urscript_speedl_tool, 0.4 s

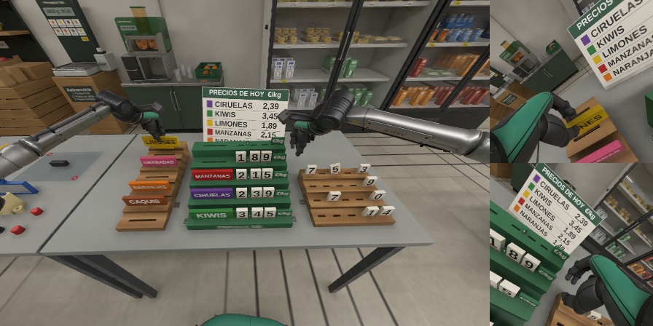R 172 342 452, -1 100 6, -1 -6 100, 22, tips 15 28 124, 24 65 125, 7 65 125, -10 40 66, -21 39 59. L -342 367 567, 1 100 8, 3 8 -100, 7, tips 15 -36 124, 24 -57 126, 7 -58 125, -10 -41 58, -22 -41 52. Base. Head 6 38. Camera 545, 0 67 75, 100 1 0

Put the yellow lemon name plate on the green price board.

speedl(in_tool([-0.218, -0.025, 0.044, -0.02, 0.02, 0.01]), a=5) # right
rq_move(198) # right
set_thumb([0.000, 0.000, 0.000]) # right
set_index([0.000, 0.000, 0.000]) # right
set_middle([0.000, 0.000, 0.000]) # right
set_ring([0.000, 0.000, 0.000]) # right
set_little([0.000, 0.000, 0.000]) # right
speedl(in_tool([0.165, 0.071, -0.126, 0.00, 0.00, 0.00]), a=5) # left
rq_move(255) # left
set_thumb([0.000, 0.000, 0.000]) # left
set_index([0.000, 0.000, 0.000]) # left
set_middle([0.000, 0.000, 0.000]) # left
set_ring([-0.002, -0.002, -0.004]) # left
set_little([-0.001, -0.002, -0.003]) # left
set_base([0.000, 0.000, 0.000])
set_head([0.00, 0.00])
